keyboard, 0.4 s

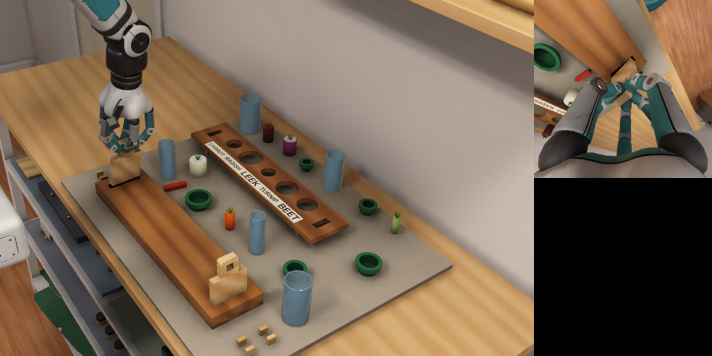R -267 738 1147, -12 99 5, -52 -10 85, 11, tips 0 -9 145, 15 -4 143, 8 13 143, -5 16 143, -13 -7 141. Base. Camera 1729, 2 58 82, 100 -4 0

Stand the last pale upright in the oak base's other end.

> a1 r6 w1 x11
